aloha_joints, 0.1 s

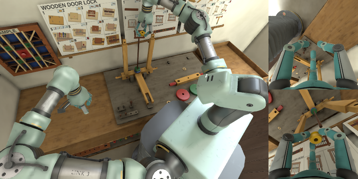R joints 115 35 -102 56 147 -123 60, 616 -330 1254, 7 0 -100, 99 7 7, 32, tips 0 -18 144, 25 11 146, -25 11 146. L joints 109 46 -97 106 142 -113 -38, 474 233 1164, 0 0 -100, 71 71 0, 27, tips 0 22 146, 19 -11 146, -19 -11 146. Torso joints 468. Base. Camera 85 274 1780, 40 -40 -83, -69 -72 2
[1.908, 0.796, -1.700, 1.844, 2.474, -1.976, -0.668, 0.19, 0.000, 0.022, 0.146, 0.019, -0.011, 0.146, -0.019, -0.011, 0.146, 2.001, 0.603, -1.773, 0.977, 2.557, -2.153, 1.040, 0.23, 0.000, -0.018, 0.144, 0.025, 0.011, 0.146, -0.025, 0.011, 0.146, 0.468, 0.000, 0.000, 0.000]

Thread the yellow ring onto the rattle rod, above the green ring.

[1.908, 0.796, -1.700, 1.844, 2.474, -1.976, -0.668, 0.19, 0.000, 0.022, 0.146, 0.018, -0.010, 0.146, -0.018, -0.010, 0.146, 2.003, 0.580, -1.778, 0.986, 2.572, -2.149, 1.069, 0.12, 0.000, -0.017, 0.143, 0.012, 0.009, 0.142, -0.012, 0.009, 0.142, 0.468, 0.000, 0.000, 0.000]
